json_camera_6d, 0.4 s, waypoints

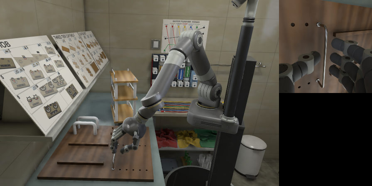R -94 261 898, -55 79 28, -84 -51 -19, 17, tips 0 -21 176, 30 19 178, 0 19 178, -30 19 179. Camera 647, 3 -94 -33
{"arm": {"position": [-0.094, 0.261, 0.898], "rotation": [0.004, 0.335, -0.942, -0.838, -0.513, -0.186], "gripper": 0.017, "thumb": [0.000, -0.021, 0.176], "index": [0.030, 0.019, 0.178], "middle": [0.000, 0.019, 0.178], "ring": [-0.030, 0.019, 0.179]}}

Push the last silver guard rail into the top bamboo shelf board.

{"arm": {"position": [-0.098, 0.266, 0.901], "rotation": [-0.004, 0.334, -0.943, -0.838, -0.516, -0.179], "gripper": 0.018, "thumb": [0.000, -0.022, 0.176], "index": [0.030, 0.020, 0.178], "middle": [0.000, 0.020, 0.178], "ring": [-0.030, 0.019, 0.179]}}
